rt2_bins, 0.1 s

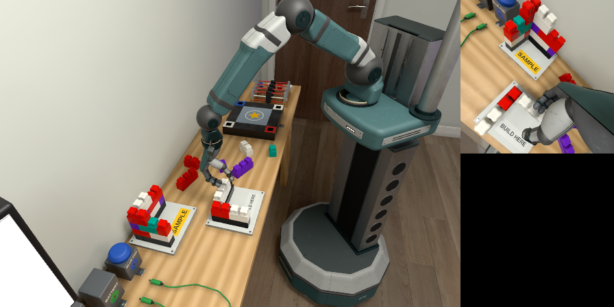R 577 39 137, -47 37 -80, 63 -49 -60, 43, tips 15 18 125, 21 77 125, 4 77 125. Base. Camera 765 744 845, -23 -74 -63, -94 34 -6

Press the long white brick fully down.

0 128 128 123 128 128 128 143 128 128 128 128 128 128 128 128 128 128 128 128
